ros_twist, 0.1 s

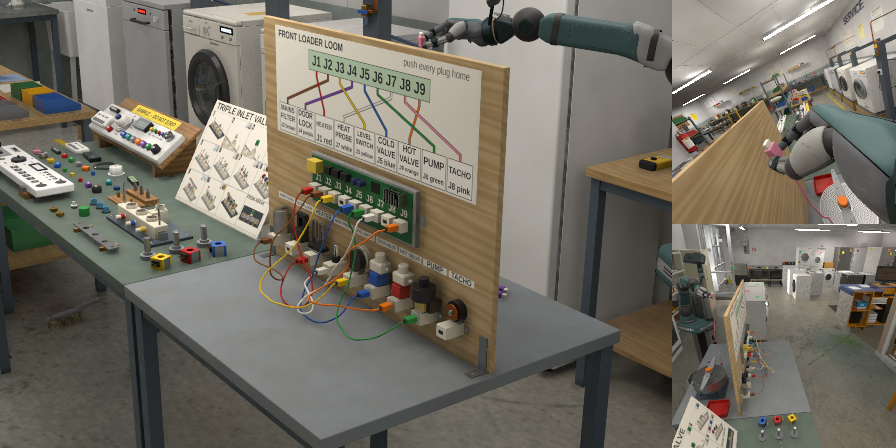R 393 688 611, -15 92 -36, 97 20 11, 4, tips 16 33 124, 16 61 125, 7 45 62. Base. Camera -1928 1136 995, 94 -10 -33, -10 -99 -1

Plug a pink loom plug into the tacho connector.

twist: {linear: {x: 0.000, y: 0.000, z: 0.000}, angular: {x: 0.00, y: 0.00, z: 0.00}}
gripper: {position: 0.000}
thumb: {thumb_x: 0.000, thumb_y: 0.000, thumb_z: 0.000}
index: {index_x: 0.000, index_y: 0.000, index_z: 0.000}
middle: {middle_x: 0.000, middle_y: 0.000, middle_z: 0.000}
cmd_vel: {linear: {x: 0.000, y: 0.000}, angular: {z: 0.00}}
